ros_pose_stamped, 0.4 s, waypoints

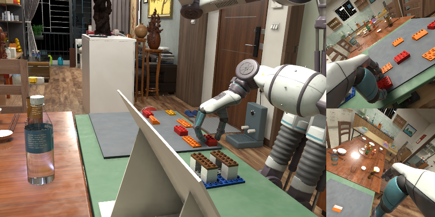R 639 -187 513, 0 0 -100, 100 0 0, 119, tips 21 -14 152, 30 130 154, 6 130 155. L 410 86 37, 2 0 -100, -99 -12 -2, 36, tips 21 -30 153, 34 -86 154, 9 -86 155. Camera 779 1088 398, -19 -95 -25, -98 18 5
right_pose: {position: {x: 0.6394, y: -0.1874, z: 0.5135}, orientation: {x: 0.707, y: 0.707, z: -0.002, w: 0.001}}
right_gripper: {position: 0.1190}
right_thumb: {thumb_x: 0.0213, thumb_y: -0.0136, thumb_z: 0.1519}
right_index: {index_x: 0.0300, index_y: 0.1296, index_z: 0.1536}
right_middle: {middle_x: 0.0057, middle_y: 0.1303, middle_z: 0.1545}
left_pose: {position: {x: 0.4099, y: 0.0862, z: 0.0370}, orientation: {x: -0.747, y: 0.665, z: -0.006, w: 0.008}}
left_gripper: {position: 0.0363}
left_thumb: {thumb_x: 0.0214, thumb_y: -0.0296, thumb_z: 0.1530}
left_index: {index_x: 0.0337, index_y: -0.0865, index_z: 0.1544}
left_middle: {middle_x: 0.0091, middle_y: -0.0860, middle_z: 0.1547}

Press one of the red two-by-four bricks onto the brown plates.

right_pose: {position: {x: 0.6395, y: -0.1874, z: 0.5134}, orientation: {x: 0.707, y: 0.707, z: -0.002, w: 0.001}}
left_pose: {position: {x: 0.4099, y: 0.0862, z: 0.0340}, orientation: {x: -0.747, y: 0.665, z: -0.007, w: 0.008}}
left_gripper: {position: 0.0350}
left_thumb: {thumb_x: 0.0214, thumb_y: -0.0310, thumb_z: 0.1530}
left_index: {index_x: 0.0338, index_y: -0.0850, index_z: 0.1544}
left_middle: {middle_x: 0.0091, middle_y: -0.0840, middle_z: 0.1547}
